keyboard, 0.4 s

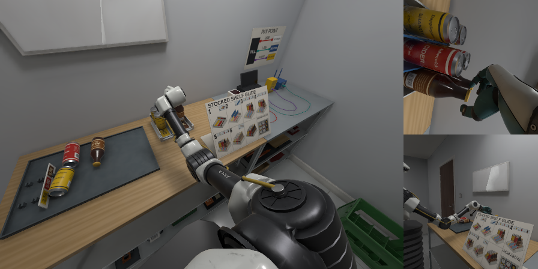R -137 408 718, 34 51 79, -92 1 39, 27, tips 15 17 124, 15 76 125, 6 43 74, -10 41 64, -21 39 59. Base. Head -40 43. Camera 602, 1 70 71, 100 -2 0

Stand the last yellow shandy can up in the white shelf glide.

> r16 s1 ring 0 0 1
